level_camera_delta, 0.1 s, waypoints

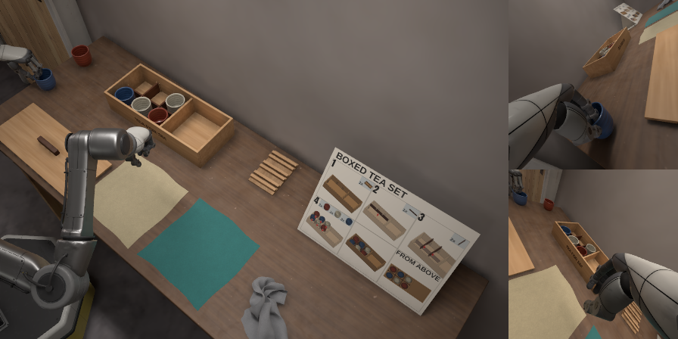R -347 1078 779, 0 100 0, 23 0 97, 21, tips 16 32 134, 25 69 135, 7 69 135, -11 43 71. L -847 1239 1276, 21 98 3, -97 21 -11, 1, tips 17 -41 134, 25 -59 135, 7 -58 136, -11 -43 68. Base. Camera 1300, -2 83 56, 100 2 0

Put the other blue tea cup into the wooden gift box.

R500500499500500500500t500500500i500500500r500500500 L500500500500500500499t501485494i499507497m499509496r500500496 B499500500
